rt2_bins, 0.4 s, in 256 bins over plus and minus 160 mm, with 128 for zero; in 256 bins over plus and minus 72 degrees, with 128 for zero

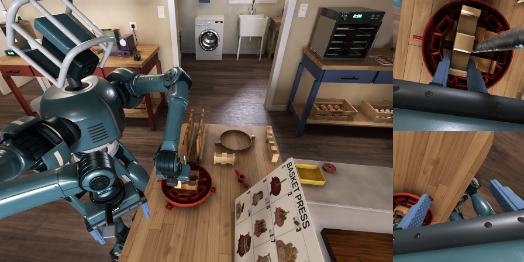R 385 -272 1003, 1 1 -100, -57 -82 -1, 106. L 398 -8 891, -11 41 -90, 96 27 0, 28. Base. Camera 665 -440 1504, -31 73 -61, 93 38 -2

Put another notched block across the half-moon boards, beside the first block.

0 128 128 128 128 128 128 10 128 128 131 128 128 128 161 128 128 128
